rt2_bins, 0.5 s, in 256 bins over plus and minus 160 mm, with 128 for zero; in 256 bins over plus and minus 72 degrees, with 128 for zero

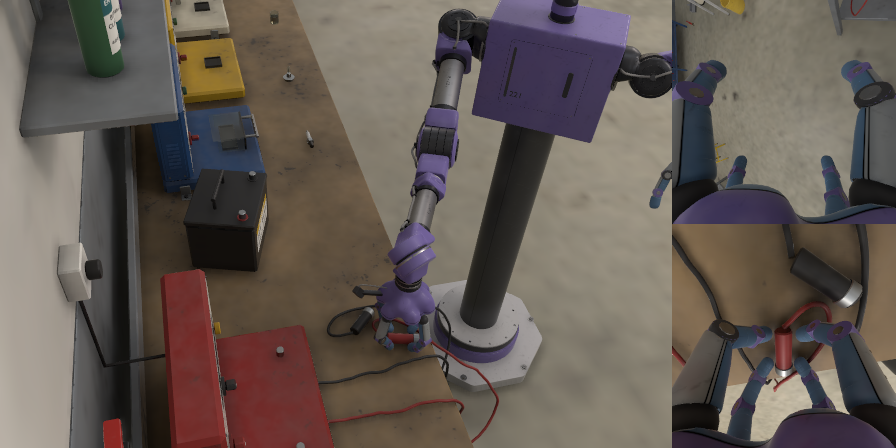R 797 -147 23, 6 2 -100, -89 45 -4, 54, tips 0 -37 179, 36 0 179, 0 37 179, -37 0 179. L 474 416 384, 55 20 -81, 10 -98 -18, 195, tips 0 110 179, 110 0 179, 0 -110 179, -110 0 179. Camera 1775 34 1355, -67 -24 -70, -37 93 3

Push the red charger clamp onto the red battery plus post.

0 129 128 125 128 128 128 193 128 132 128 125 128 128 128 124 128 132 128 128 128 128 128 128 128 128 0 128 128 128 128 128 128 128 128 128 128 128 128
